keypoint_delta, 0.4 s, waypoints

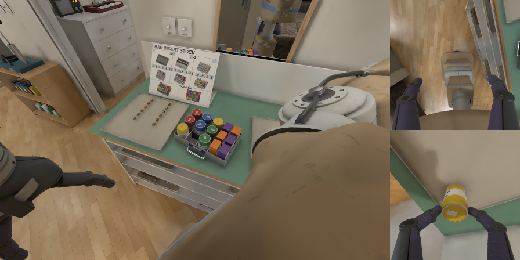R 575 523 475, 19 96 20, -74 1 68, 48, tips 0 -33 146, 0 32 146. L -221 299 70, 0 100 0, 64 0 77, 126, tips 0 75 146, 0 -74 147. Base. Head -50 48. Camera 609, 0 75 67, 100 0 0

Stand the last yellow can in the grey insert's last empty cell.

R500469500488500510512500489t500513497i500482496 L500500500 B500500500
